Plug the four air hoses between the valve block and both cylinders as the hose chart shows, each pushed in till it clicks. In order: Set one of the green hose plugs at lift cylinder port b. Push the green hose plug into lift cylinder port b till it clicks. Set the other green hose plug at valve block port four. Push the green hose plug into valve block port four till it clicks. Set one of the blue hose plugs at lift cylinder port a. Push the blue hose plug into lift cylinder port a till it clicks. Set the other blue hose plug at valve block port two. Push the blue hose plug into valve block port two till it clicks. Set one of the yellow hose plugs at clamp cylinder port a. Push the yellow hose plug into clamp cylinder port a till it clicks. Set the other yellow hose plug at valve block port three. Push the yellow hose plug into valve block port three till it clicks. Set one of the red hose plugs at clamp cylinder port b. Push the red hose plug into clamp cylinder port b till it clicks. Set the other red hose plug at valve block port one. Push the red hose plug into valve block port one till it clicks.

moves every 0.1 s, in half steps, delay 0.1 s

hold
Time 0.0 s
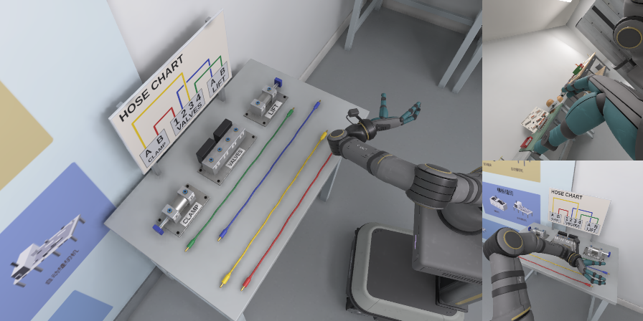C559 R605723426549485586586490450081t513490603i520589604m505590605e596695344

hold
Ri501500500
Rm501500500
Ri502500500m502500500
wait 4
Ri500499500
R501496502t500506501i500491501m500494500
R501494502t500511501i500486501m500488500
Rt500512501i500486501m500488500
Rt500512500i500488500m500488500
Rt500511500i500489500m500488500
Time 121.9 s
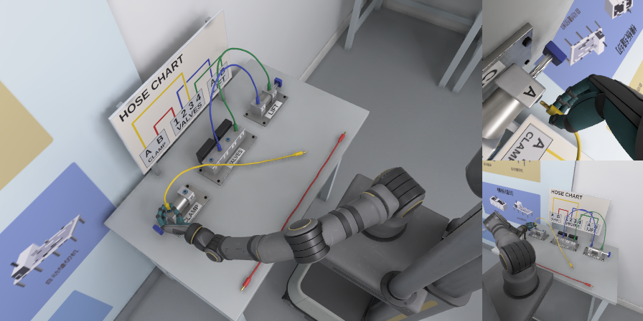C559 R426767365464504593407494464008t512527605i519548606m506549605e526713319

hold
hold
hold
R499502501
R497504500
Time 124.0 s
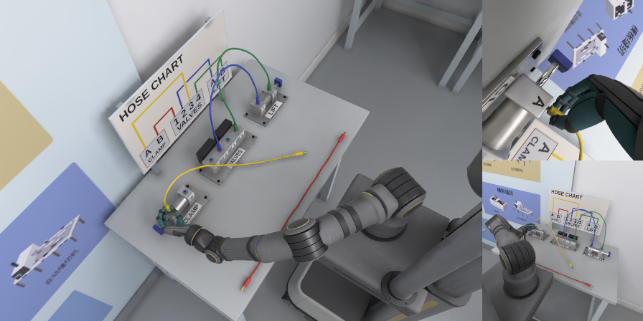C559 R426771365464506593407493464008t511527605i519547606m505549604e525716321

hold
hold
R500500503500500500500
Rt506522492m499491496
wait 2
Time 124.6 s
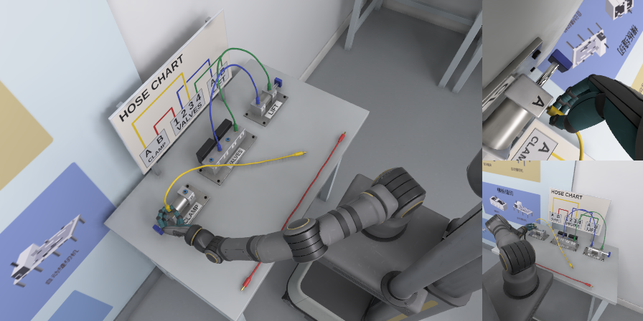C559 R426771365464506593407493464008t512527605i519547606m505549604e525715321

R500500503
hold
hold
hold
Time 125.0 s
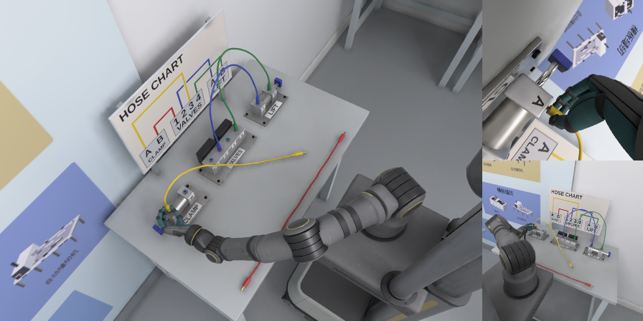C559 R426771365464506593407493464008t512527605i519547606m505549604e525715321

hold
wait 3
Rt505518494i499490496m500492497
Rt502507499i500496499m500497499
Rt500499500i500501500m500501500
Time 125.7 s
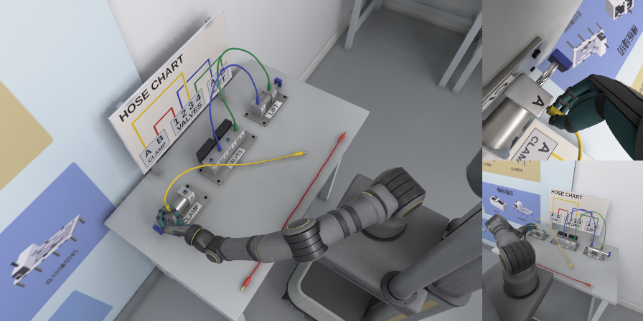C559 R426771365464506593407493464008t512527605i519547606m505549604e525715321

Rt500499500
Rt500499500i499502500m500502500
Rt500499500i499502500m500503500
Rt501496499i499506500m500505500
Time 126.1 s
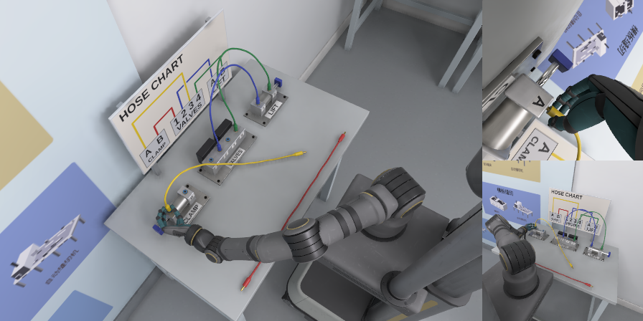C559 R426771365464506593407493464013t511524605i519549606m505550605e525715321

Rt501494499i500509499m500507500
Rt501496499m500505500
Rt500499500i501504500
R501498501497500500500t500501500
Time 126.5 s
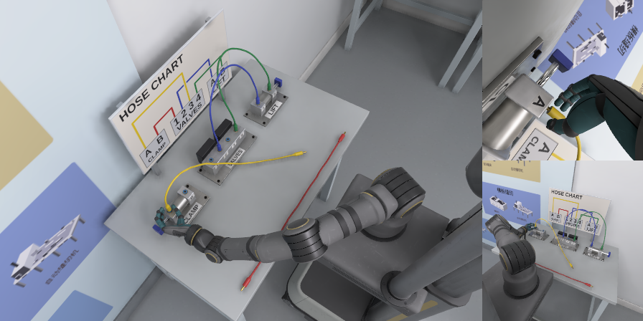C559 R426771365464506593407493464025t512519604i519557605m505557605e525716321

R501498501487504496500i501500500
R500496503475510494500
R500492503463514491500
R500488503458516491500
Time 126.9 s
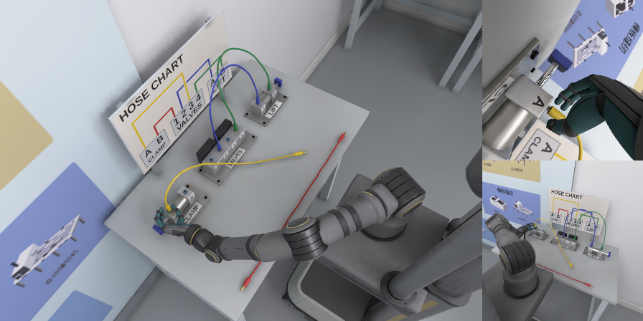C559 R426771365466512593406493466024t512520604i520557605m505557605e525713321

R499484504455516491500
R499482504455518491500
R499482504455518491500
R497482503455516491500
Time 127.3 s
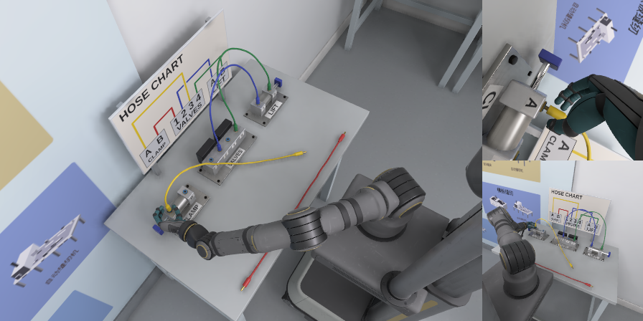C559 R426770365476535590403491477024t512520604i520557605m505557605e524705325

R497482503455516491500
R499482504455516491500
R499482507455518491500
R499482507455518491500
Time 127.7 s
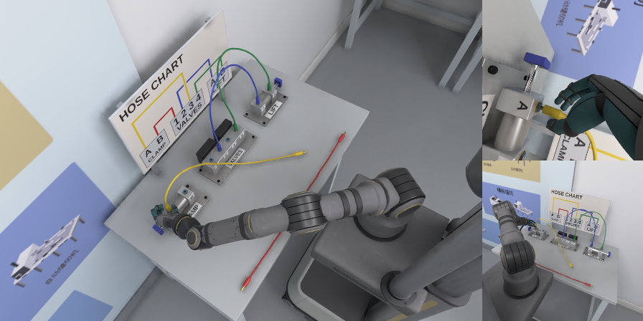C559 R426769365486558580401492489024t512520604i520557605m505557605e524698332

R499484507455516491500
R497482506455516491500
R499484507458514491500
R499484507462514493500
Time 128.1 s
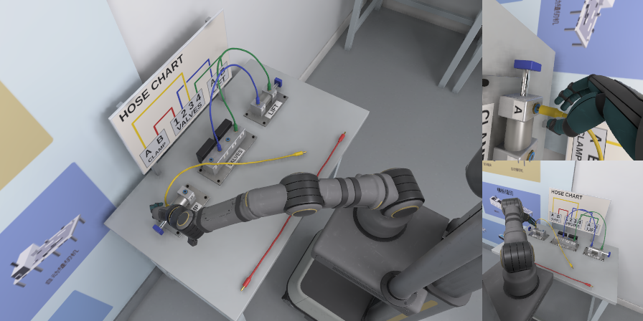C559 R426767365497577564400496500024t512520604i520557605m505557605e523694341

R500490506473510495500
hold
hold
hold
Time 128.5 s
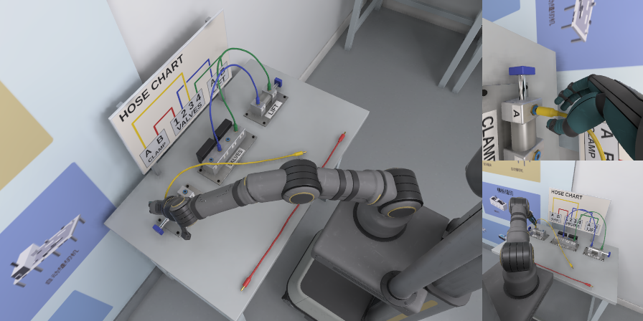C559 R426765366504586551400500507024t512520604i520557605m505557605e523693348

R501498501
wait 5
R504500501t500501500i500499500
Rt501506499i500497500m500498500
Rt500502500i500498500m500499500
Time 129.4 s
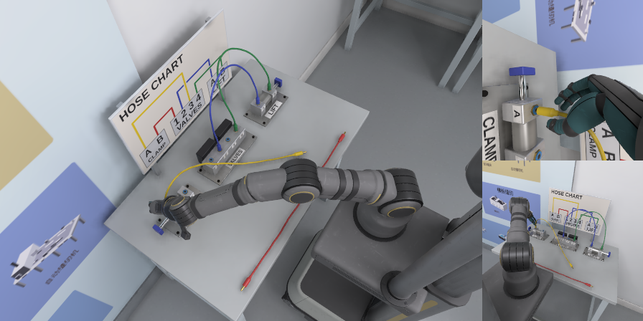C559 R426765365504587550400500507024t512521604i520557605m505557605e523693348

R503500503t500504500i500495500m500496500
Rt500503500i500495500m500496500
hold
Rt500504500i500495500m500496500
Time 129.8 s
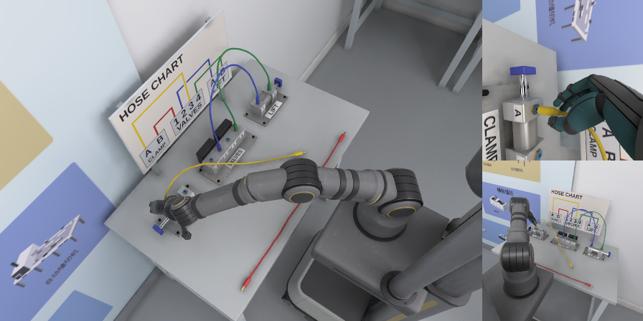C559 R426766366504587550400500507015t513525604i520552605m505553605e523692348

Ri500495500m500496500
Rt500503500i500495500m500496500
Rt500504500i500501499m500496500
Ri499501499m500496500
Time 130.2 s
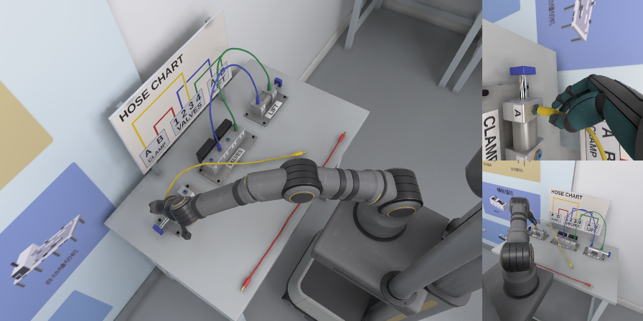C559 R426765366504587550400500507007t513529604i521548606m505548605e523692348

Rt500499500m500496500
Rm500496500
Rt500505499i500498500m500499499
Rt501514495i499495498m500496497
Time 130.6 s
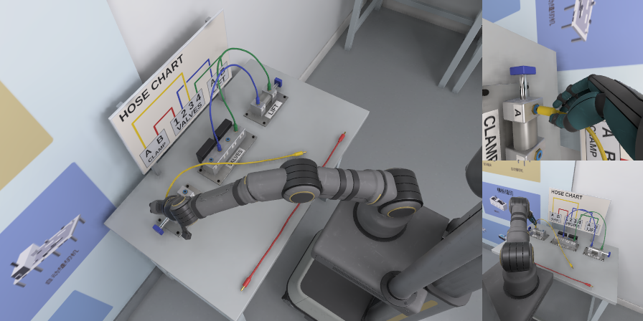C559 R426766366504587550400500507006t513529604i520550605m505545605e523692348

Rt501513496
R501502501t501514495i499494498m500494497
R500506500t502516494i499493498m500493497
R501512501t502517493i499492497m499492496
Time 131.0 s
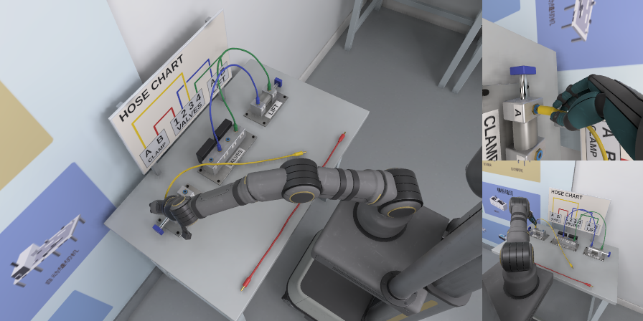C559 R426766366504587550400500507002t513532604i520549605m505546605e523692348

R501518501t502518492i498491497
R501522501t502521491i498490496m499490495
R503526503t503523489i498489495m500489494
R503528503i498488495
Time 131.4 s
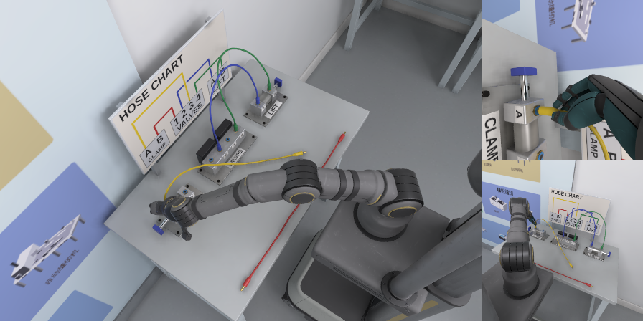C559 R426766365503587550400499507001t512533603i519549605m505545604e523693348

R504530504
R504532501i498489496
R503526500
hold
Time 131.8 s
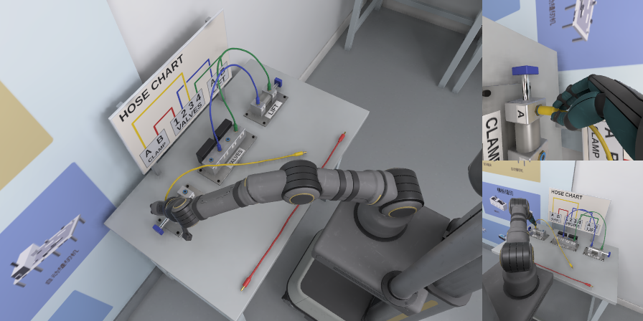C559 R426767366503586550400499507001t512533604i520548604m507545604e522694348

hold
hold
hold
hold
R504520501
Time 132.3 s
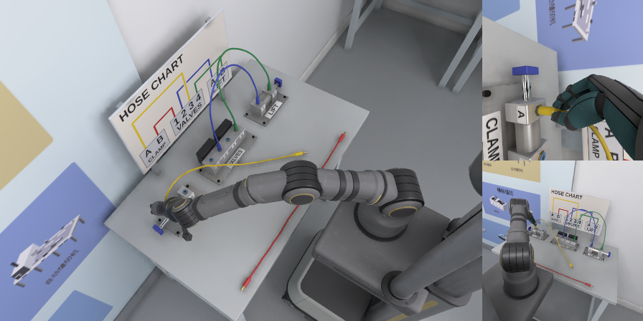C559 R426768365502586550400499507001t512533604i520548604m507544604e522694348

R504512501t504522490i498490497m498491496
R503506500
R503500500t503520491i498491497m498492496
Rt502513494i499495498m498496497
Rt501499499i500503500m499505500
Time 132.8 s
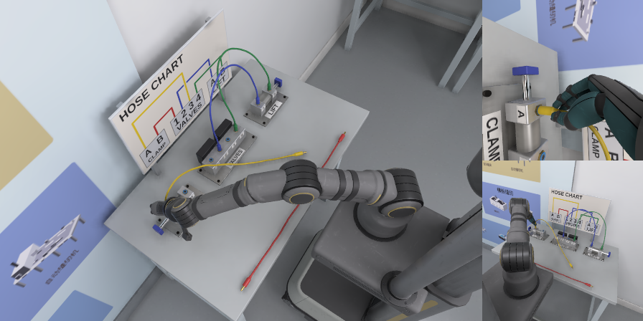C559 R426767365503587550400500507001t512533604i520549605m506545604e523693348

Rt500489501i500509501m499513501
Rt500487501i500510501m500514501
Rt500487501i500509500
Rt500494500i500503500m500504500
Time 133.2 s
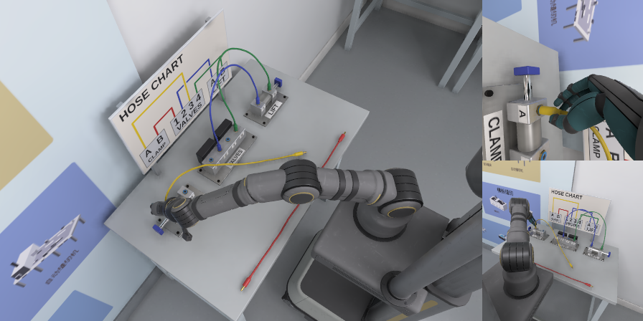C559 R426768365504587550400500507018t513525604i520556605m505555605e523693348

Rt500498500
Rm500499500
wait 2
R513488479499504504500
R529478461500508508500e519460459
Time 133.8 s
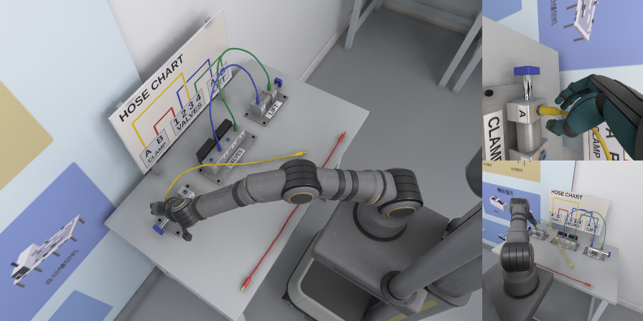C559 R426768365504587550400500507027t513519604i520559605m505559605e523693348

R557472458500516517500e537432438
R584470477501524524500e552420427
R607474507498532530500e563416427
R621478529498536533500
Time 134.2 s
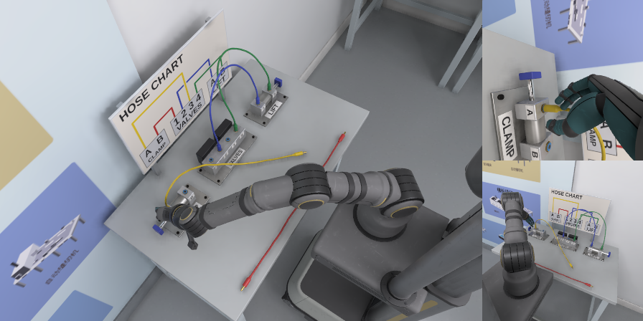C559 R433764359500587550401493514027t513519604i520559605m505558605e527684340

R627482546498538533500
R630486555498540533500
R630490563495540532500
R629494572494540531500
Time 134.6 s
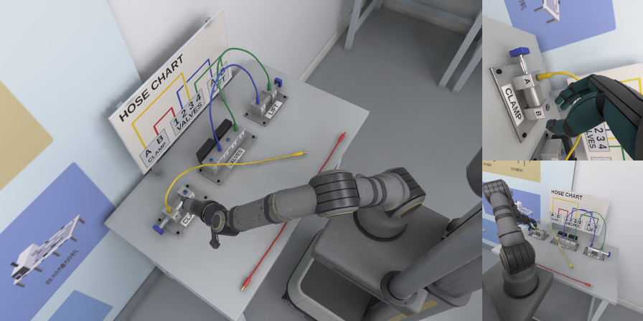C559 R455761366494587549411473536027t513519604i520559605m505558605e541671329

R625498582490540527500
R619502590486540522500
R615504597483538520500
R614506602481538518500
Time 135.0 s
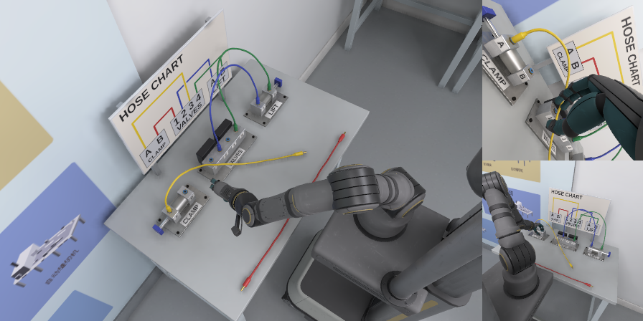C559 R473760377490588546424464553027t513519604i520559605m505558605e546666330

R612508603480538517500
R612510603479538515500e518478541
R611514601477536511500
R612520597476536507500
